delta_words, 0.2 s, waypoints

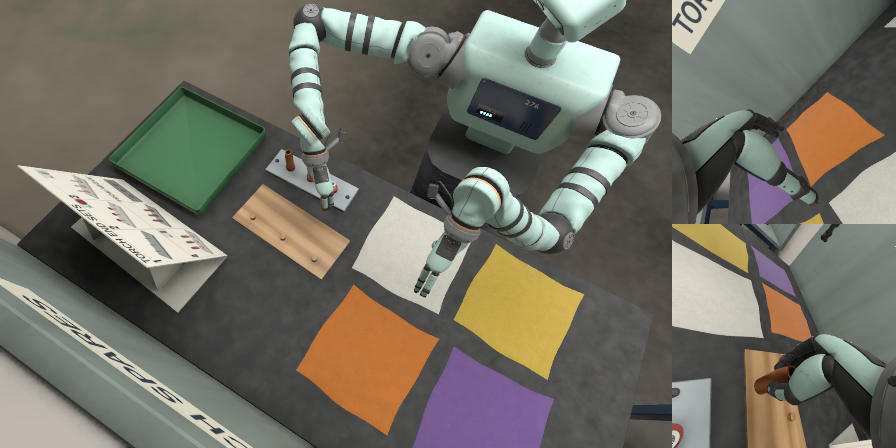R -11 899 494, 0 100 -1, 22 -1 -98, 16, tips 13 25 104, 18 54 105, 4 55 105. L 205 761 256, 0 100 0, 47 0 88, 81, tips 13 10 103, 18 -89 104, 3 -89 105. Base. Camera 1028, 2 91 42, 100 -2 0

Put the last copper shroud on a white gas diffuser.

R right 7 down 1 away 32 tipaway 0 close 15t501513496i499492498m500496499 L right 0 tipaway 0
